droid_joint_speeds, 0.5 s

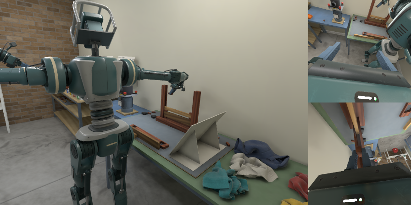R joints 94 136 -96 76 -58 70 -69, 96 -725 314, 60 1 -80, -2 100 0, 15. L joints 96 83 -75 106 150 -83 -61, 362 258 528, -3 -86 -51, -100 4 -1, 110. Torso joints 482. Base. Camera -887 383 620, 71 -65 -26, -67 -74 3

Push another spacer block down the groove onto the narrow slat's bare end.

[0.29, -0.06, -0.41, -0.14, -0.05, -0.20, -0.16, 1.00, 0.01, 0.00, 0.00, 0.00, 0.00, -0.01, 0.01, 0.00, -0.003, 0.000, 0.000, 0.000]
